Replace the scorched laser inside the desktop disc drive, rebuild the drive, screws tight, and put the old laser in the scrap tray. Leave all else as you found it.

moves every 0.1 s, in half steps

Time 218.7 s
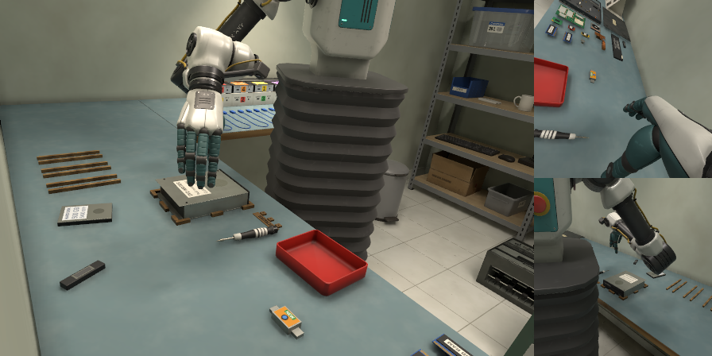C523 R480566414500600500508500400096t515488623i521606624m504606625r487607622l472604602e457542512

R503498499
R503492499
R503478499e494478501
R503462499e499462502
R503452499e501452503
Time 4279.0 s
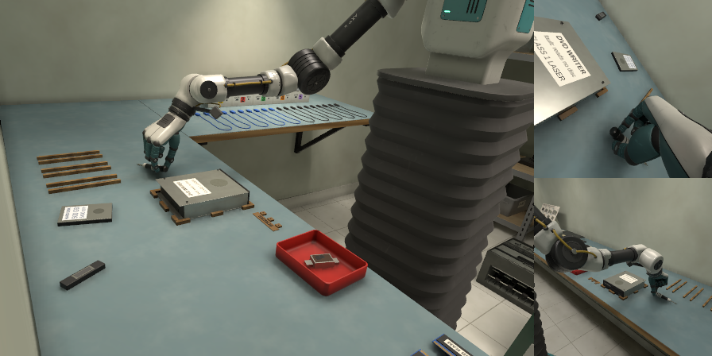C523 R440597485488599509439500421007t515531625i515561626m506544573r490540564l479539558e534534524

R500472500518500522500
R500472500518500522500
R500472502516500522500
R498474504516500522500
R495476506518500522500
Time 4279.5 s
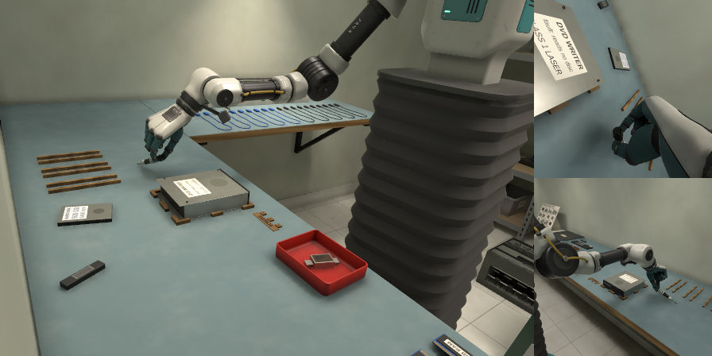C523 R438590486468592524439500421007t515531625i515561626m506544573r490540564l479539558e540538525

R496476504518500522500
R495476506516500520500
R493478505516500520500
R493482505516500520500
R495486506512500518500
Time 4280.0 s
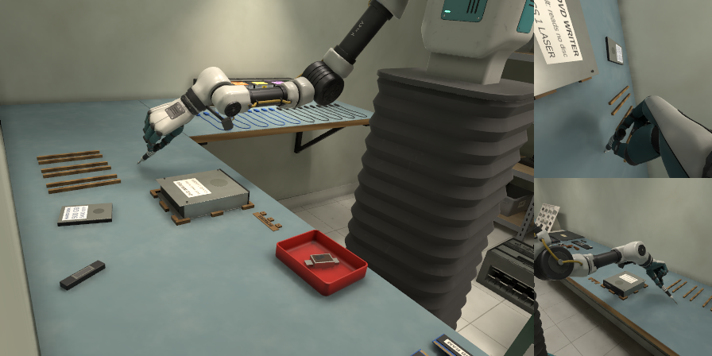C523 R436585488452580537439500421007t515531625i515561626m506544573r490540564l479539558e544540523

R495486506511500513500
R495488506509500511500
hold
R502496500502500502500
hold
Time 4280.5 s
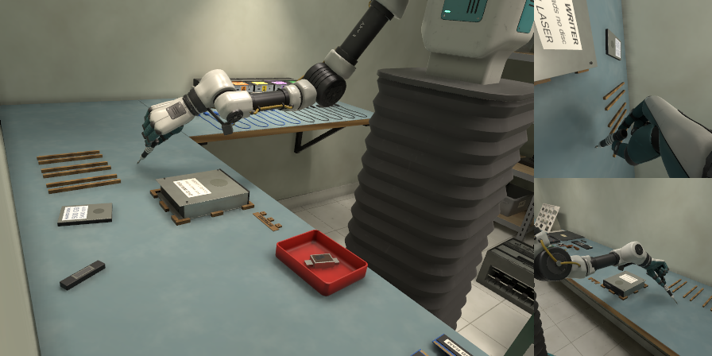C523 R434583489446573541439500421007t515531625i515561626m506544573r490540564l479539558e545541523

hold
Rt501506498i501495498m500500499
Rt501510497i501491497m500500497r500501498l500501498
Rt502512496i502489496r500500497
Rt501511497m500500497r500500497l500500498
Rm500500497r500500497l500500498
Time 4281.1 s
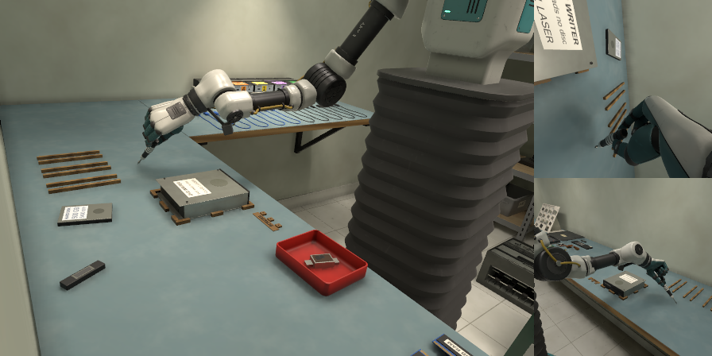C523 R434583489446573541439500421005t516533624i516560625m506544570r490540562l479540556e545541523

Rm500500497r500500497l501501498
Rl502499499
hold
Rm500500499l501499500
Rl501499500
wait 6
R504458504493492487500
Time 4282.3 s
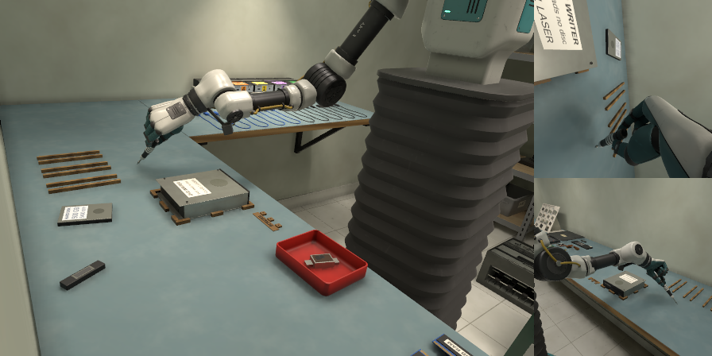C523 R434583489446573541439500421005t516533624i516560625m506544566r490540559l480539554e545541523

R507422511487482474500
R511418511484474466500
R515442512483472460500
R513448512481472458500
R513448514481470458500
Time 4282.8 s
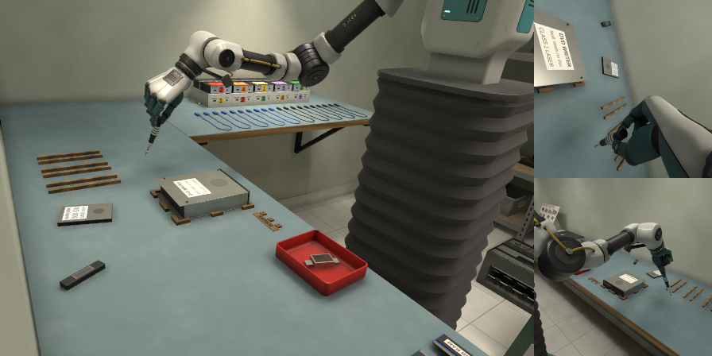C523 R437568491465591520457504410005t516532624i516560625m506544566r490540559l480539554e533528540

R513448514479468455500
R517446512479466453500
R527448507479458453500
R549456496483448460500
R581476475491438477500
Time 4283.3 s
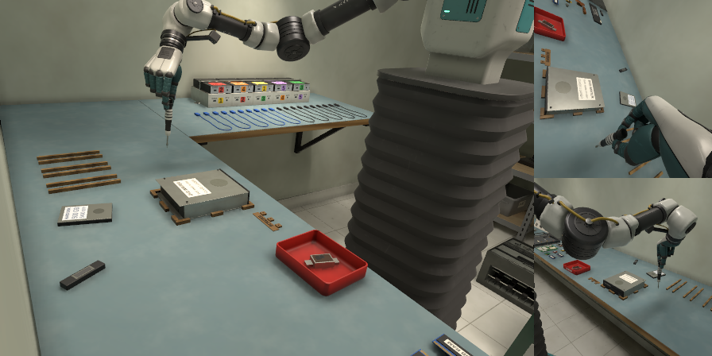C523 R444557493500600498492498400005t516532624i516560625m506544566r490540559l480539554e520513541

R607494460497430492500
R620504457500426498500
R615508459500428498500
R603520464500436498500
R580524471500450498500
